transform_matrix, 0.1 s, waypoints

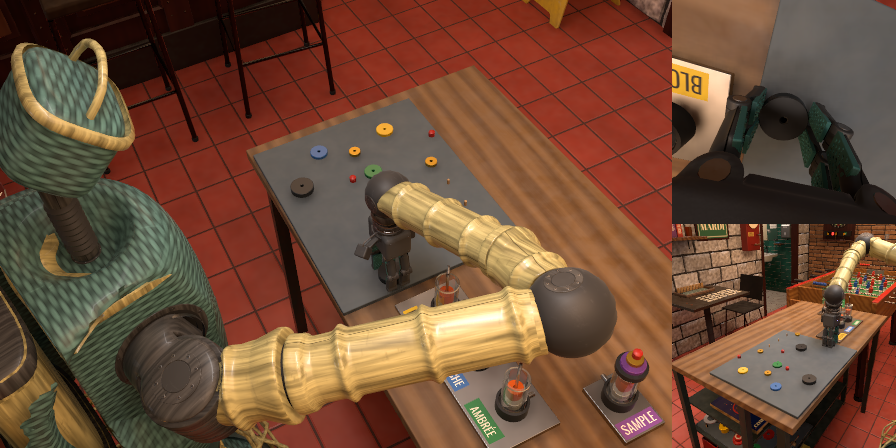R 557 -81 878, 0 1 -100, 24 97 1, 51. Base. Camera -52 -791 2124, 37 54 -76, 77 -63 -7
matrix: -0.971 0.240 0.001 0.557 0.240 0.971 0.005 -0.081 0.000 0.005 -1.000 0.878; gripper: 0.051
base: 0.000 0.000 0.000

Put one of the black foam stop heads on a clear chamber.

matrix: -0.971 0.239 0.003 0.557 0.239 0.971 0.007 -0.082 -0.001 0.008 -1.000 0.888; gripper: 0.041
base: 0.000 0.000 -0.001
